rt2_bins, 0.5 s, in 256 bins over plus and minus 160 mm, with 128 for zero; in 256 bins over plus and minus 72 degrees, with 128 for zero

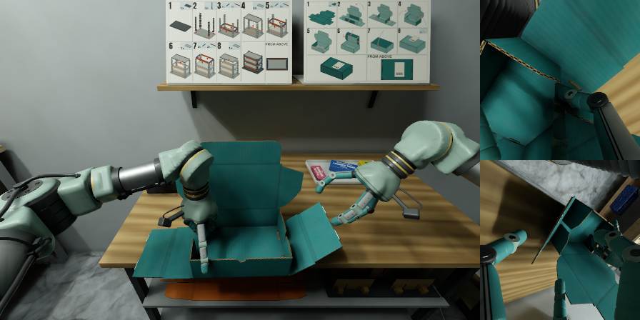R 488 -243 151, 1 61 -79, -4 79 61, 104, tips 0 -60 147, 51 30 146, -52 30 147. L 494 100 50, 1 0 -100, 30 95 0, 69, tips 0 6 145, 97 -54 128, -8 -6 147. Base. Head 0 31. Camera 115 -2 519, 86 0 -52, 0 -100 0

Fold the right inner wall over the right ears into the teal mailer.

0 129 100 90 134 128 128 68 128 128 128 128 128 128 128 128 128 128 128 128 128 128 128 159 128 128 128 128 128 128 128 128 128 128 128 128 128 128
